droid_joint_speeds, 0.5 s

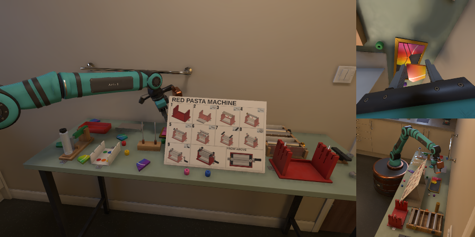R joints 67 27 66 0 65 21, 433 -872 950, 14 -33 -93, 99 5 13, 49. Base. Camera -455 -662 1343, 87 -28 -41, -29 -96 3

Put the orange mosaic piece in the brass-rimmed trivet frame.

[0.03, 0.15, -0.23, 0.14, 0.20, 1.23, 0.59, 0.000, 0.000, 0.000]
